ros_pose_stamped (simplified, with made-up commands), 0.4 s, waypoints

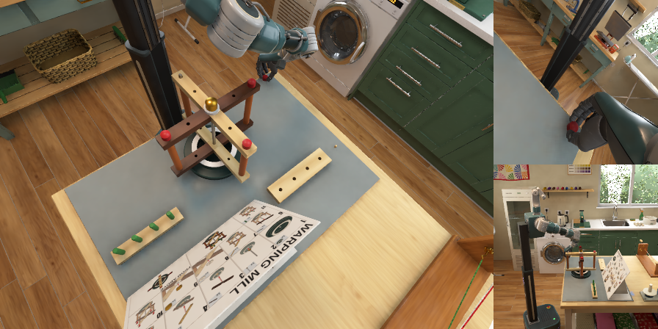R 394 84 27, 0 -1 -100, -99 17 0, 15, tips 15 31 125, 21 60 126, 4 61 126, -13 56 122, -28 58 110. Base. Camera 584 -604 726, -11 41 -91, 89 44 9
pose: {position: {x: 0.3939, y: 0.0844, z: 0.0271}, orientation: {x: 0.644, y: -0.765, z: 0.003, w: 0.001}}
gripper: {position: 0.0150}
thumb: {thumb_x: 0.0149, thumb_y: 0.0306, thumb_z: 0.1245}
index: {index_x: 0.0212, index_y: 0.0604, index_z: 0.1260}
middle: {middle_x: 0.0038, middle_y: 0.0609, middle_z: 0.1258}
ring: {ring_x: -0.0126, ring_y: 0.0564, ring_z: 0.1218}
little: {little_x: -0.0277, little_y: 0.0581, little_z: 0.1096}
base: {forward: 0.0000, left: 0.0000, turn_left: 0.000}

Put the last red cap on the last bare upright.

pose: {position: {x: 0.3934, y: 0.0840, z: 0.0537}, orientation: {x: 0.644, y: -0.765, z: 0.003, w: 0.001}}
gripper: {position: 0.0000}
thumb: {thumb_x: 0.0160, thumb_y: 0.0423, thumb_z: 0.1221}
index: {index_x: 0.0211, index_y: 0.0532, index_z: 0.1232}
middle: {middle_x: 0.0038, middle_y: 0.0568, middle_z: 0.1238}
ring: {ring_x: -0.0126, ring_y: 0.0544, ring_z: 0.1217}
little: {little_x: -0.0275, little_y: 0.0569, little_z: 0.1096}
base: {forward: 0.0001, left: 0.0001, turn_left: 0.000}
